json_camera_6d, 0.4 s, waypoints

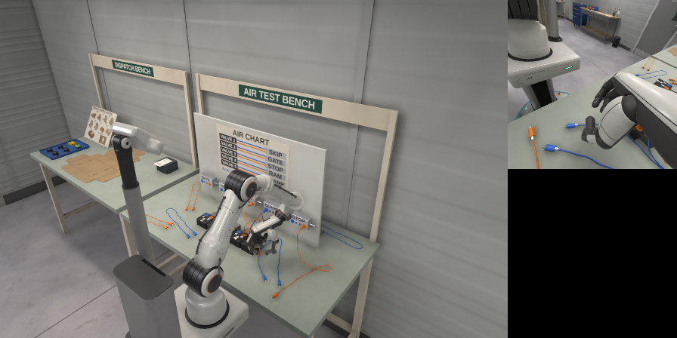R 38 401 1632, -3 100 7, -99 -4 12, 13, tips 25 42 154, 24 92 157, 9 61 105, -14 57 94, -30 55 84. Base. Camera 2063, -2 -89 -46
{"arm": {"position": [0.038, 0.401, 1.632], "rotation": [-0.120, 0.069, -0.990, -0.992, -0.042, 0.117], "gripper": 0.013, "thumb": [0.025, 0.042, 0.154], "index": [0.024, 0.092, 0.157], "middle": [0.009, 0.061, 0.105], "ring": [-0.014, 0.057, 0.094], "little": [-0.030, 0.055, 0.084]}, "base": [0.000, 0.000, 0.000]}

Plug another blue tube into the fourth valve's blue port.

{"arm": {"position": [0.043, 0.480, 1.644], "rotation": [0.080, 0.094, -0.992, -0.996, 0.057, -0.075], "gripper": 0.013, "thumb": [0.025, 0.042, 0.154], "index": [0.025, 0.092, 0.157], "middle": [0.008, 0.062, 0.105], "ring": [-0.014, 0.057, 0.094], "little": [-0.030, 0.056, 0.084]}, "base": [0.000, 0.000, 0.000]}
